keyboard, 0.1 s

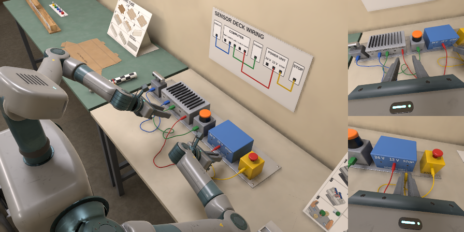R 184 1036 861, 64 62 45, 58 -1 -82, 12. L -48 933 1042, 62 65 43, 58 -2 -81, 45. Base. Camera 1100, 0 68 74, 100 1 0

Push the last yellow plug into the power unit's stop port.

R> x12
